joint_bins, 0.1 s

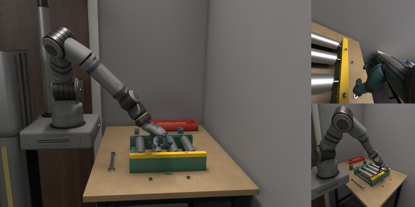R joints 88 41 59 125 59 -24 -74, 445 -221 103, 12 7 -99, 79 -61 6, 20, tips 13 15 91, 14 58 91, 5 37 62. Torso joints 579. Base. Camera 342 -1092 465, 9 97 -21, 100 -9 1

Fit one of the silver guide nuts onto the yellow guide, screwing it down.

118 121 108 122 122 158 115 54 128 127 128 128 128 128 128 128 128 128 128 128 128
